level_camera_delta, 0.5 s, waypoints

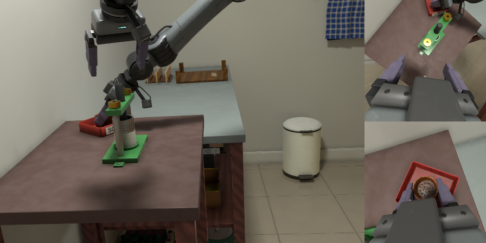R -272 343 1155, -64 76 10, 16 0 99, 54. L -148 128 818, -21 87 46, 91 0 41, 94. Base. Camera 1231, -2 31 95, 100 7 0

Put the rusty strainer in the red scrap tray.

R501498500500500500511 B500500500
